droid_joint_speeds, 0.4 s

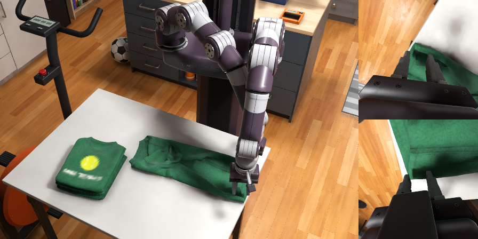R joints -51 62 31 44 0 44 57, 383 203 848, -1 -1 -100, -10 -99 1, 38. L joints 1 65 7 80 0 28 -170, 524 199 849, -1 0 -100, 19 -98 0, 38. Torso joints 790. Base. Camera 1371 232 1984, -69 -21 -69, -28 96 -1

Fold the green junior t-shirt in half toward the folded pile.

[-0.01, 0.09, -0.05, -0.07, 0.00, 0.03, 0.01, 0.60, -0.01, 0.03, 0.01, -0.02, -0.04, -0.02, 0.02, 0.60, 0.000, 0.000, 0.000, 0.000]
